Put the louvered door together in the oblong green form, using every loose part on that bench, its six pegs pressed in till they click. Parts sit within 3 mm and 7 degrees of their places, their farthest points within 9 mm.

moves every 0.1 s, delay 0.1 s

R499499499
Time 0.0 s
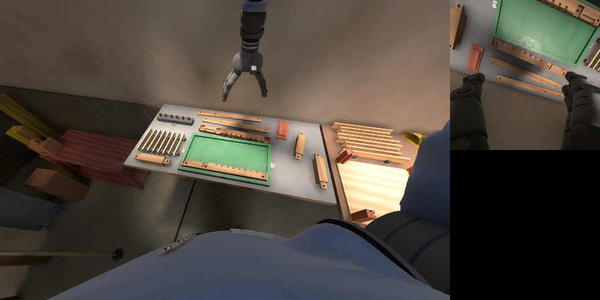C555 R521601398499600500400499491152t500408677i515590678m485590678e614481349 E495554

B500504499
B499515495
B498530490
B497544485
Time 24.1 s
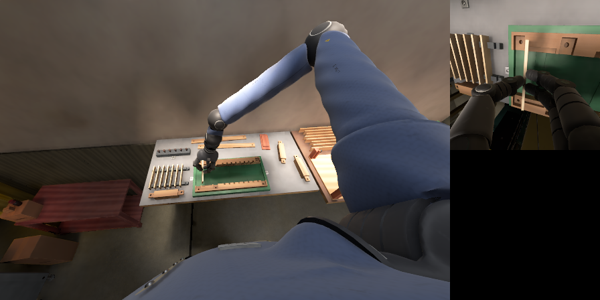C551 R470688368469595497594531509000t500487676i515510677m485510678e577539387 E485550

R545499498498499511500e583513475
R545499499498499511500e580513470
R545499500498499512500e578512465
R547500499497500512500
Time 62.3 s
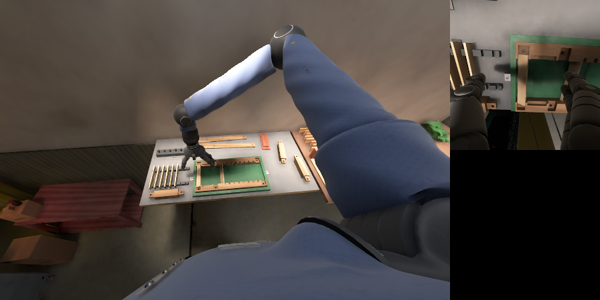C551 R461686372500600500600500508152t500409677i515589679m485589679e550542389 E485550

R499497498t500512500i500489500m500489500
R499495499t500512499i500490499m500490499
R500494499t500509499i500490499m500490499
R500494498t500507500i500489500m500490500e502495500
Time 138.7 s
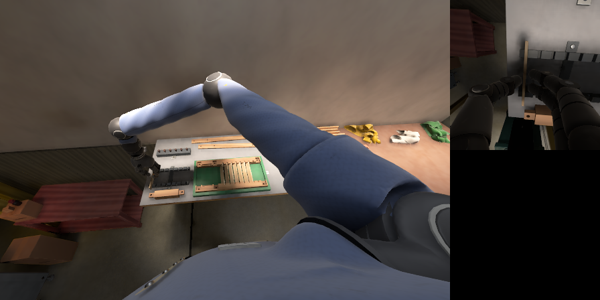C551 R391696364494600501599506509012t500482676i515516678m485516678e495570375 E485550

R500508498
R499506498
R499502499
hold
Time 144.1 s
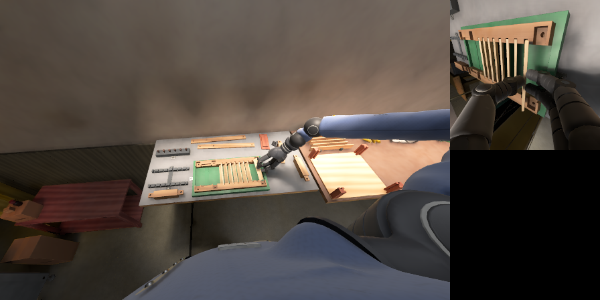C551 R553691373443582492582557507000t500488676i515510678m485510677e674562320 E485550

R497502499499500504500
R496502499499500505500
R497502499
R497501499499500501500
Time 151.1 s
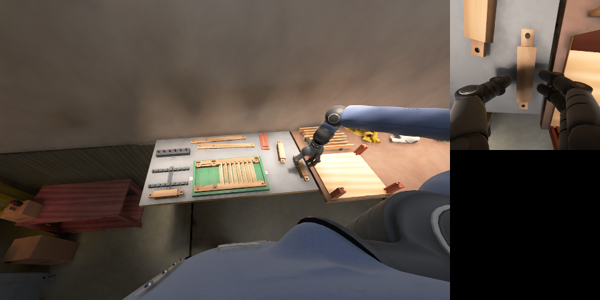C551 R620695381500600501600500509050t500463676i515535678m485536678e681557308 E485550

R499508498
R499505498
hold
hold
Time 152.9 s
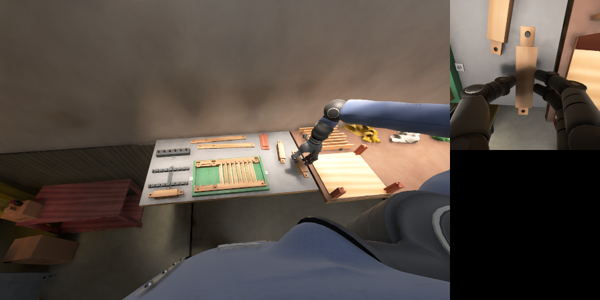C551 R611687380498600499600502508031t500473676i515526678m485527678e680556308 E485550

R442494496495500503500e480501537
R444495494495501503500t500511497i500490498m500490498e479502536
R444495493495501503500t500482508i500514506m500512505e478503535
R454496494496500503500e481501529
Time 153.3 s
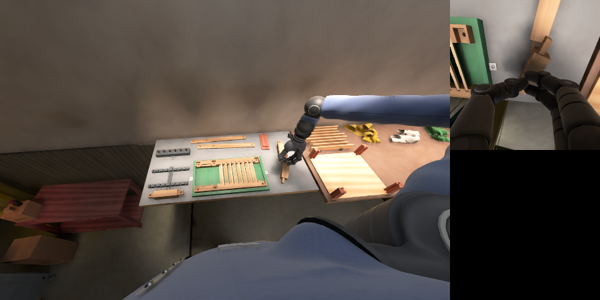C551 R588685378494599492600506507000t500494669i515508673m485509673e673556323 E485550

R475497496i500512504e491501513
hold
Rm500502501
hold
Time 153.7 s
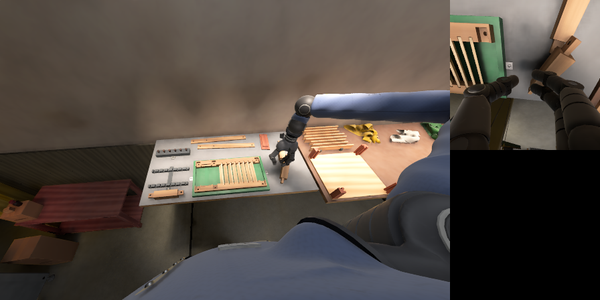C551 R579685377492599489599509507023t500476676i515522678m485522677e668557331 E485550

hold
R503500498504505498500t500498500i500503500m500502500
R509501496509511496500t500489500i500511500m500510500
R515503492513516493500t500487500i500513500m500513500
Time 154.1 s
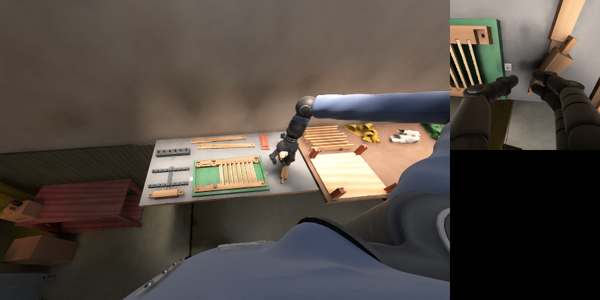C551 R580685377493600493600507503027t500474676i515524678m485524678e668557330 E485550

R518503491515519491500
R517504492515519490500
R515504494514518489500
R511505496510514491500
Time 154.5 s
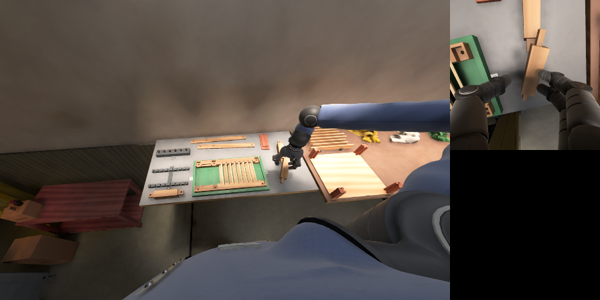C551 R588687375506599513597497477050t500463676i515535678m485536678e672558324 E485550

R506504498507509493500
R502501498503505496500
R500499498
hold
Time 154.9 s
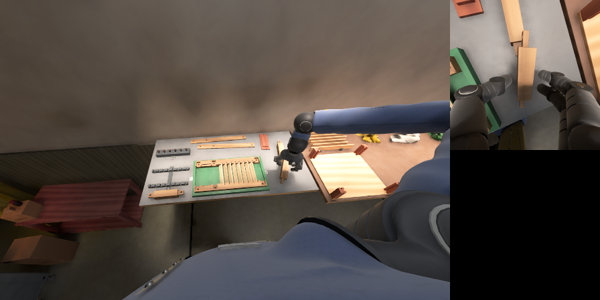C551 R591688374516597520593492465051t500462676i515536678m485536678e670560327 E485550

hold
R500505499
R501511500501499500500
R502513500
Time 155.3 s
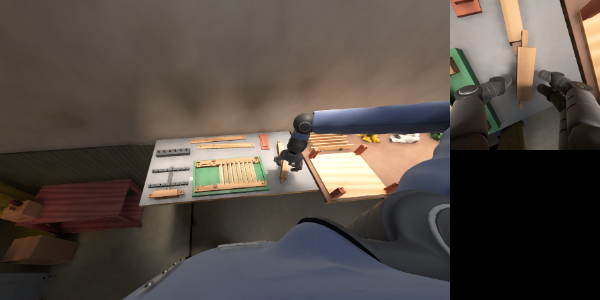C551 R591690375516597520593491465051t500462676i515536678m485536678e670560328 E485550

R502511500
R501509501
R500507500e500500500
R499504499
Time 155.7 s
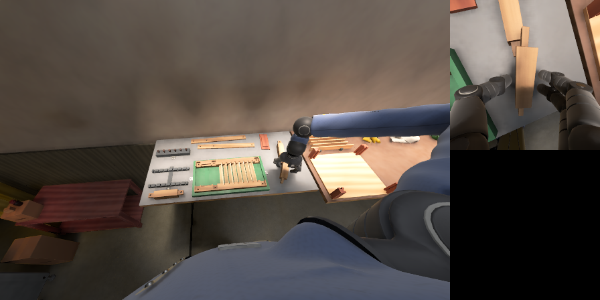C551 R592695375516597520594491466051t500462676i515536678m485536678e670562328 E485550

R499500499
hold
hold
Rt500504500i500496500m500496500
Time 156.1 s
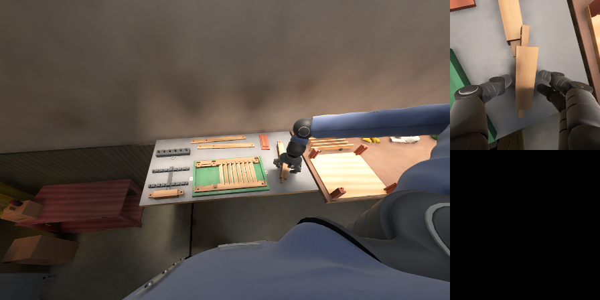C551 R593696375516597520594492466051t500462676i515536678m485536678e669562328 E485550

Rt500511500i500488500m500488500
Rt500511500i500488500m500488500
Rt500502500i500498500m500498500
Rt500508497i500494498m500494498
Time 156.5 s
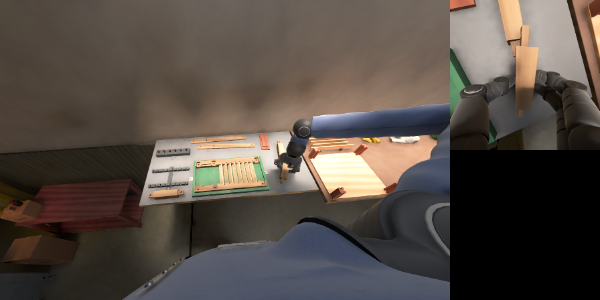C551 R593696375516597520594492466035t500470677i515528679m485528679e669562328 E485550

Rt500518493i500487495m500487495
R499497499t500524491i500482494m500482494
R497487498
R495479497500499502500t500523491i500481494m500482494
R494482496500497508500
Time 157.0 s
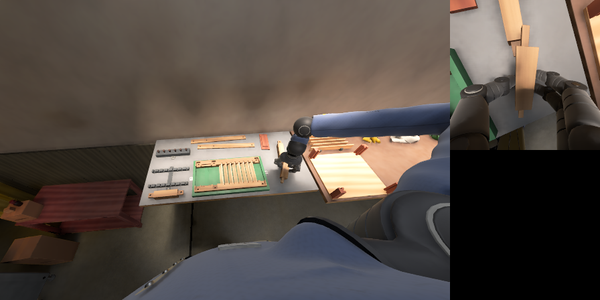C551 R592694375516597520594492466032t500472676i515527677m485527677e670561327 E485550

R494490496501494514500
R494497495501492518500
R493499495501491520500
R491500496501491522500
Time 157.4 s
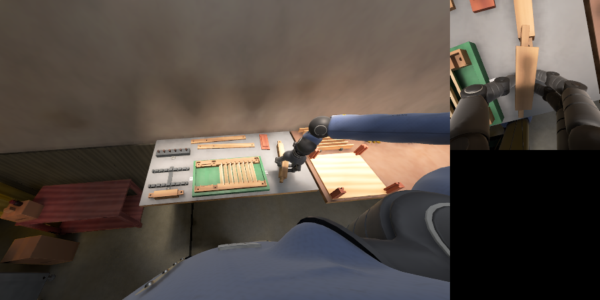C551 R589691374495598521596511474031t500472676i515526677m485526677e678559313 E485550

R491501497501491522500
R492501498500491522500
R492502497500491521500
R493503497499492520500
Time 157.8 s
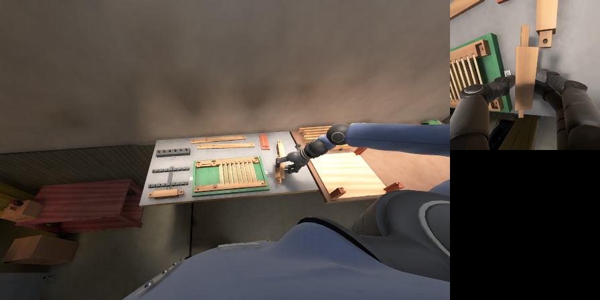C551 R585692373465592518591538486031t500472676i515526677m485527677e685557297 E485550

R494504497499492519500
R495504498499493518500
R496504498499493516500
R497504498498494515500
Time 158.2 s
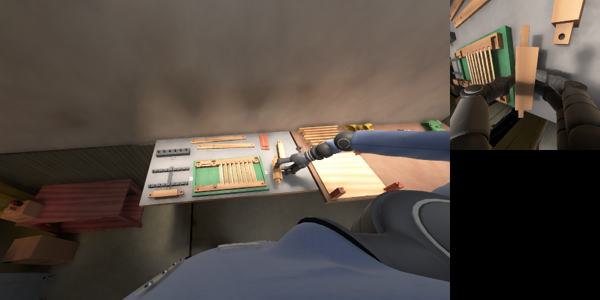C551 R582694372441580512580560494031t500472675i515526677m485527677e686557294 E485550

R498505498498494513500
R499506498498496511500
R499505499499497508500
R499503499
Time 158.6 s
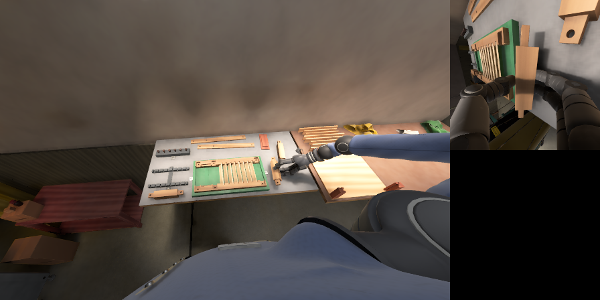C551 R581697372427569505569573498031t500472675i515526677m485527677e685559297 E485550

hold
R499498498500500501500
hold
R500498499500500500500
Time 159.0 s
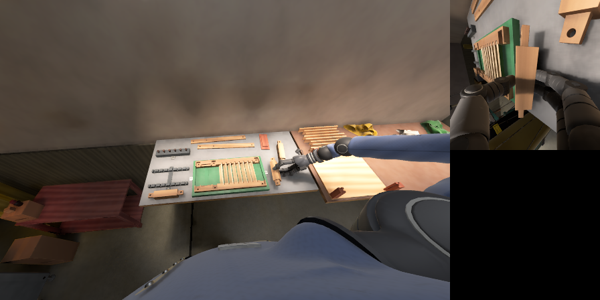C551 R581697372425567504567575498031t500472675i515526677m485527677e684560298 E485550

hold
R499500499
R499503499
R499504498
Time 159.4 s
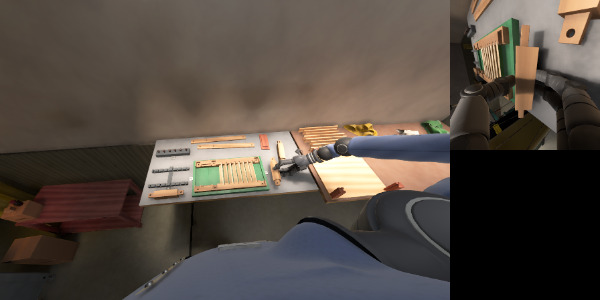C551 R581698372426567504567574498031t500472675i515526677m485527677e684560299 E485550

R500504498
hold
hold
hold
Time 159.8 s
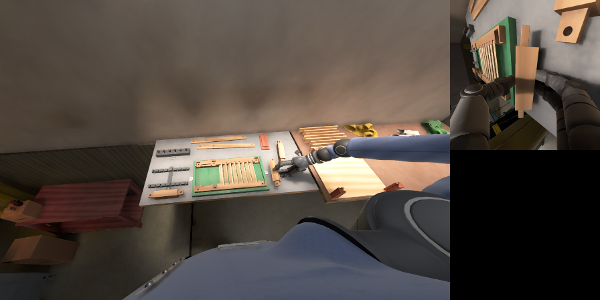C551 R581700372426567504567574498031t500472675i515526677m485527677e684561300 E485550

R499498499t500512496i500490497m500491497
Rt500499500i500499500m500499500
R500497499t500499500i500501500m500501500
R502497499t500498500i500503500m500503500
R504497499t500498500m500503500
R506498499
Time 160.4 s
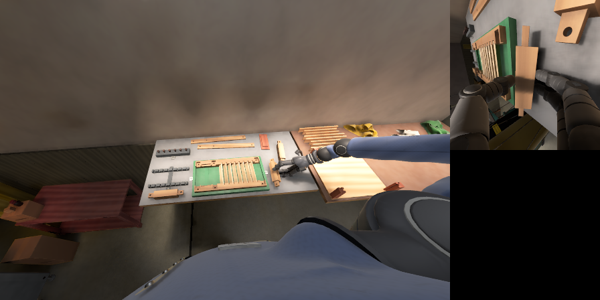C551 R581699372426567504567574498036t500470676i515529678m485529678e684560299 E485550

R506498498i500502500
R506498498m500501500
R507498499
R507497499
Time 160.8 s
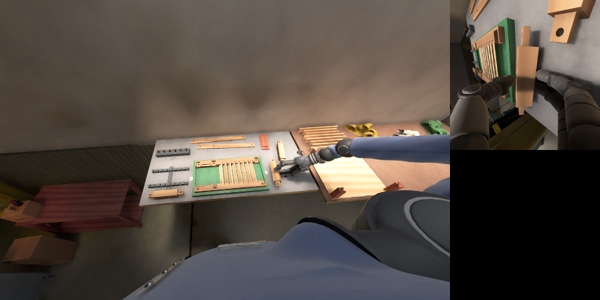C551 R584699372426567504567574498040t500468676i515531678m485531678e685560298 E485550

R507494498
R506491498t500499500
R506487498t500498500i500501500m500501500
R506485499
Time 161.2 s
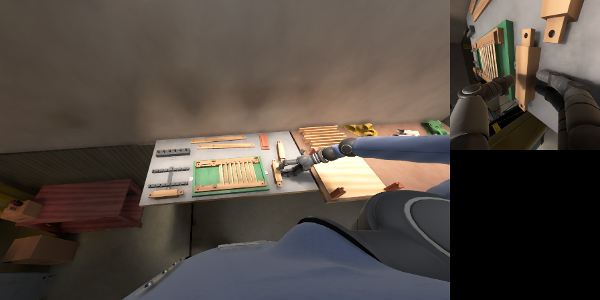C551 R587698371426567504567574498041t500468676i515531678m485531678e685559296 E485550

R504489499
R501495499
hold
hold
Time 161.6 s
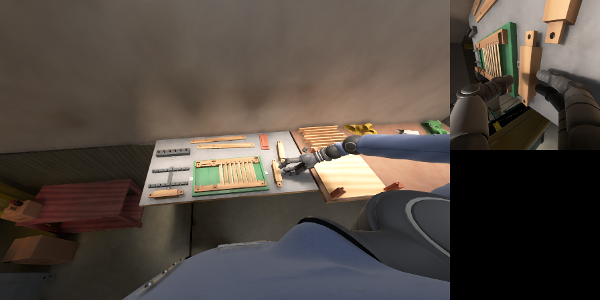C551 R589694372426567504567574498043t500466676i515532678m485532678e686557293 E485550

R497490499500500496500t500496500i500503500m500503500
R494483499500500491500
R489483498499500481500
R486490498498500472500
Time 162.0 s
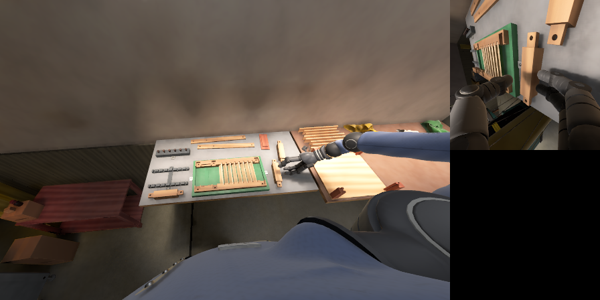C551 R588691372430571504571570498048t500464676i515534678m485534678e687556291 E485550

R484493499498500466500
R485496500498500465500
R485497501499500466500e472505566
R487499500499499470500
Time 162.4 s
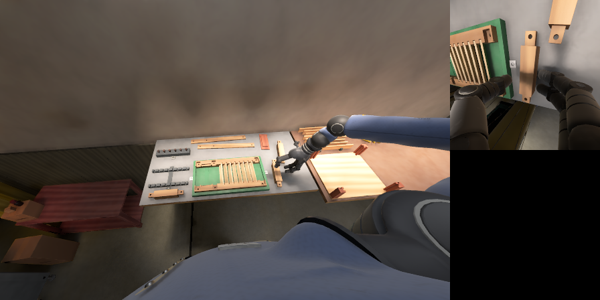C551 R584689372465594502594535496050t500463676i515535678m485535678e683558303 E485550

R490500500499499475500
R492502500499500483500
R496503498500500491500
hold
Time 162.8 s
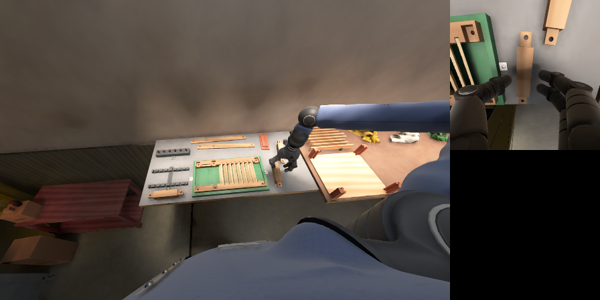C551 R581690371497600501600503496050t500463676i515535678m485535678e671559326 E485550

R500499497500500499500
R499499498
hold
hold
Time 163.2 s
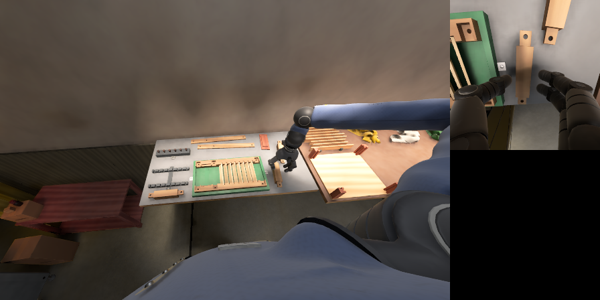C551 R581690372500600501600500496050t500463676i515535678m485535678e669560329 E485550

R498499499
hold
hold
R499499499
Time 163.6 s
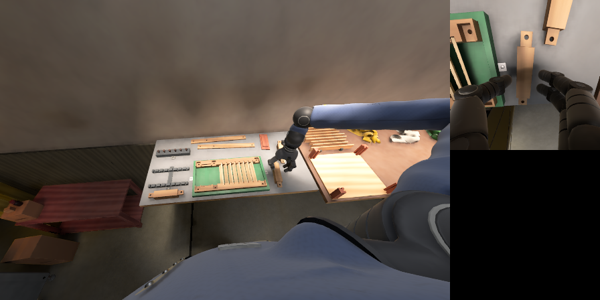C551 R580690371500600501600500496050t500463676i515535678m485535678e669560329 E485550

R499499499
hold
R498503499
R498510499
R498514498
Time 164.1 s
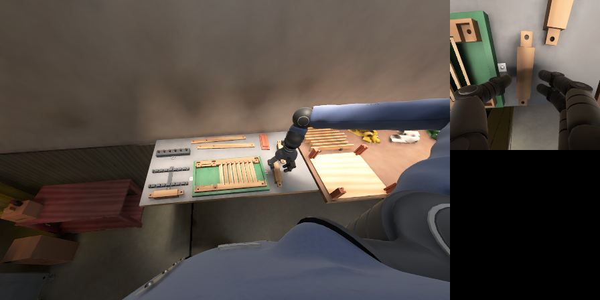C551 R580692372500600501600500496050t500463676i515535678m485535678e669560329 E485550

R498513499
R499511499
R499509498
R500506498
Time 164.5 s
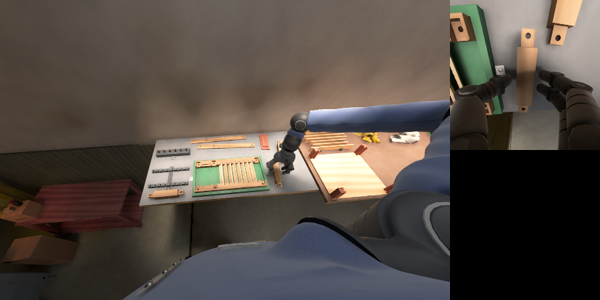C551 R580698372500600501600500496050t500463676i515535678m485535678e667563331 E485550

R500502499
hold
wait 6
R499498498t500507500i500492500m500492500
Rt500511500i500488500m500488500
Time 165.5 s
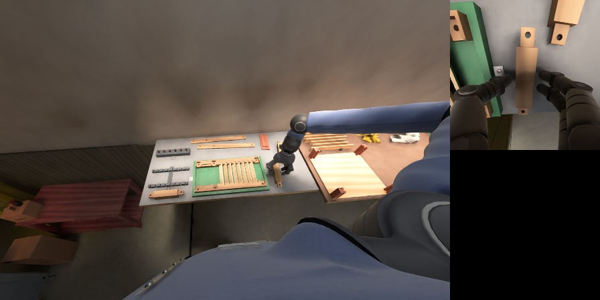C551 R580699372500600501600500496050t500463676i515535678m485535678e667563331 E485550

Rt500511500i500489500m500489500
Rt500501500i500499500m500499500
Rt500509497i500494497m500494497
Rt500518493i500487495m500486495
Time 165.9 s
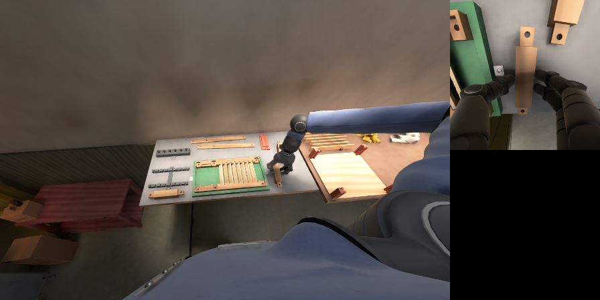C551 R580699372500600501600500496035t500470676i515527678m485528678e667563331 E485550

Rt500522491i500483494m500483494
hold
R500492499t500523492i500481494m500481494
R500483499
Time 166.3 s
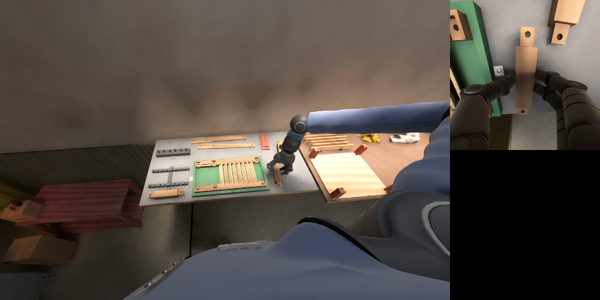C551 R580699371500600501600500496031t500472675i515526677m485526677e667563331 E485550

R495476499499499501500t500522492
R486472500497498503500
R474475503494497505500
R462481505492496506500
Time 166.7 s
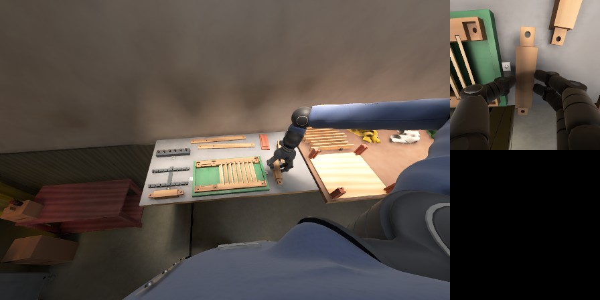C551 R576690372497600498600503498031t500472675i515526677m485526677e668561330 E485550

R455485507491495506500e476498531
R453487506491494506500
R462491504492495505500
R475499501495497504500
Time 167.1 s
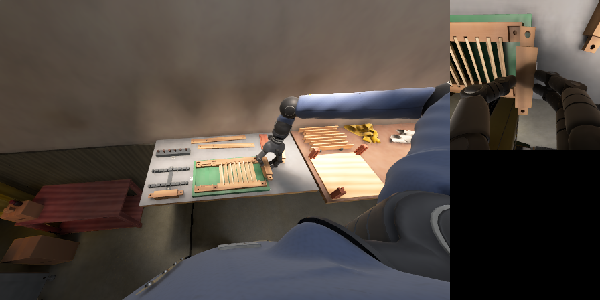C551 R559684374489598486599512505031t500472675i515526677m485526677e659560342 E485550

R486503500497499502500
R495501499499500501500
hold
hold
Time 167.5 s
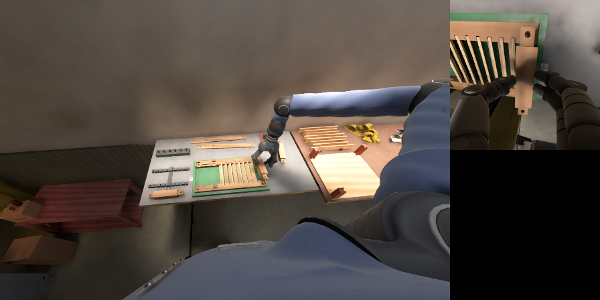C551 R554685374487597481599514506031t500472675i515526677m485526677e654562346 E485550

hold
R497502499
R496505499501499499500
R497506499
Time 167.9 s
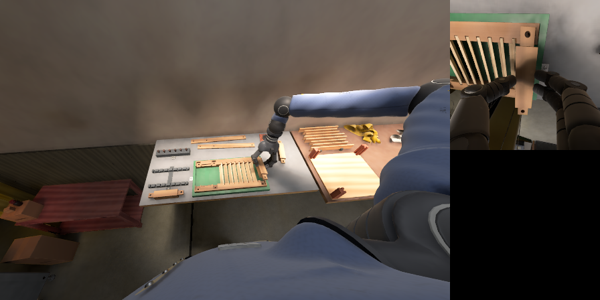C551 R553686375487597482599514506031t500472675i515526677m485526677e654562347 E485550

R498506499
R500505499
R500503499
R501500499
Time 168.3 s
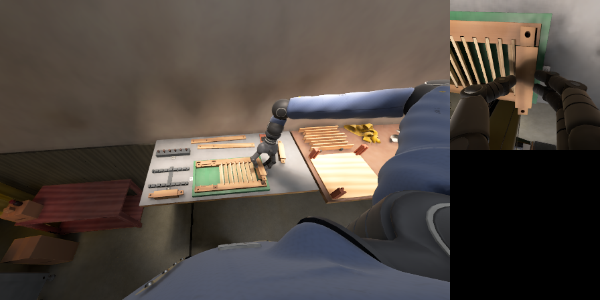C551 R553690375488598482599514507031t500472675i515526677m485526677e653563348 E485550

R502499499
R503498499
R503498499
R502498499500500499500
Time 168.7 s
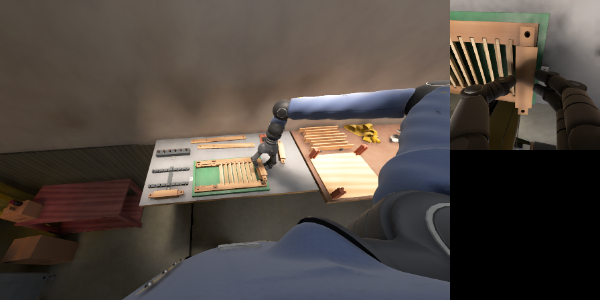C551 R554690375488598482599514507031t500472675i515526677m485526678e654564347 E485550

R500499500501500497500
R497499501501499495500
R496499502501499494500
R495499503502500495500
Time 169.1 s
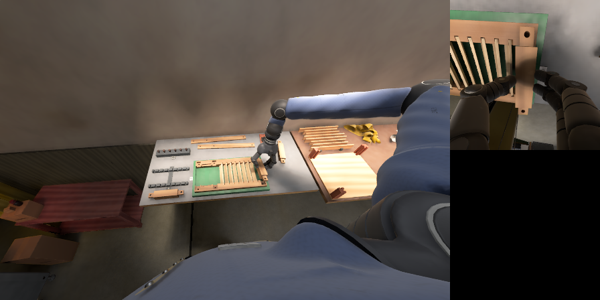C551 R554690375492598483599509508031t500472675i515526677m485526678e652564349 E485550

R496500502503500496500
R498501501504500498500
R498502501504500499500
R498502500504500500500
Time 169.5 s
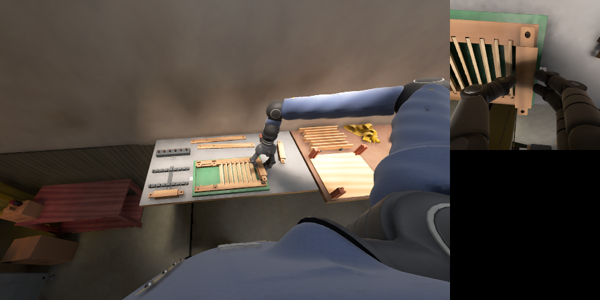C551 R554691375497599487600505509031t500472675i515526677m485526678e649564353 E485550

R498502500504500500500
R498502499504500500500
R497501499504500500500
R497500499
